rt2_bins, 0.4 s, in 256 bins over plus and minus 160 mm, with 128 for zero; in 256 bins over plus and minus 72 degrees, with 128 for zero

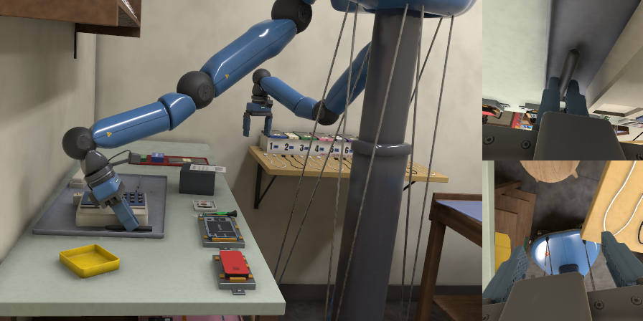R 567 -65 136, 0 0 -100, 0 -100 0, 94. L 20 690 28, -24 -49 -84, 89 -45 0, 12. Base. Camera -1040 1137 441, 80 -57 -21, -56 -82 8

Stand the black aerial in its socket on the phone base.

0 128 128 128 128 128 128 0 142 137 164 144 139 133 235 128 128 128
